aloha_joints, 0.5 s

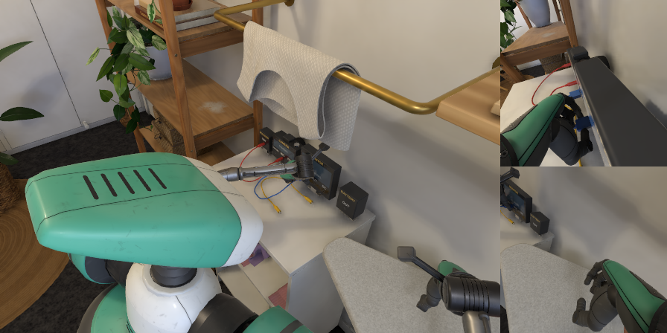R joints 100 102 -70 129 90 -68 33, 432 -343 202, 0 15 -99, 100 0 0, 15, tips 17 25 106, 17 68 108, 7 43 74, -10 40 66, -21 39 59. L joints 82 18 -72 64 27 -92 129, 711 153 34, 40 -13 -91, -19 -98 6, 9, tips 17 -32 106, 18 -65 108, 7 -45 63, -10 -44 55, -22 -42 51. Torso joints 184. Base. Camera -75 -315 868, 56 51 -65, 66 -75 -2
[1.433, 0.311, -1.256, 1.122, 0.479, -1.610, 2.259, 0.09, 0.017, -0.032, 0.106, 0.018, -0.065, 0.108, 0.007, -0.045, 0.063, -0.010, -0.044, 0.055, -0.022, -0.042, 0.051, 1.753, 1.772, -1.226, 2.247, 1.577, -1.192, 0.570, 0.16, 0.017, 0.025, 0.106, 0.017, 0.068, 0.108, 0.007, 0.043, 0.074, -0.010, 0.040, 0.066, -0.021, 0.039, 0.059, 0.184, 0.000, 0.000, 0.000]

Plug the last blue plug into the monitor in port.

[1.433, 0.314, -1.255, 1.126, 0.479, -1.613, 2.261, 0.19, 0.017, -0.023, 0.106, 0.017, -0.069, 0.107, 0.006, -0.043, 0.072, -0.010, -0.041, 0.062, -0.021, -0.040, 0.057, 1.754, 1.773, -1.226, 2.247, 1.578, -1.192, 0.569, 0.16, 0.017, 0.025, 0.106, 0.017, 0.068, 0.108, 0.007, 0.044, 0.074, -0.010, 0.040, 0.065, -0.021, 0.039, 0.060, 0.184, 0.000, 0.000, 0.000]
